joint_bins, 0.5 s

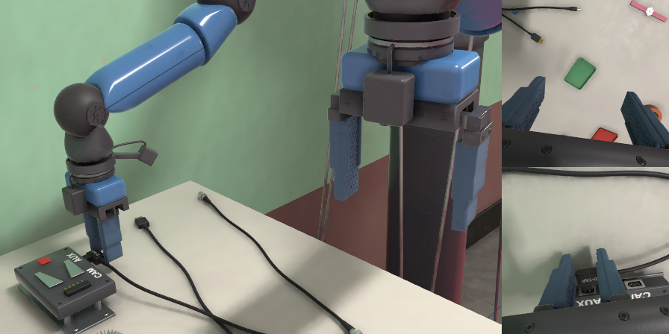R joints 6 18 58 0 -77 4, 516 -275 41, 0 1 -100, 19 98 0, 29. L joints 3 30 83 1 -114 -3, 592 231 290, 0 0 -100, 0 100 0, 94. Torso joints 845. Base. Camera 1040 418 530, -73 -56 -40, -59 81 -5

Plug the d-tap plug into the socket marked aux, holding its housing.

128 132 123 128 131 128 0 128 128 128 128 128 128 255 128 128 128 128
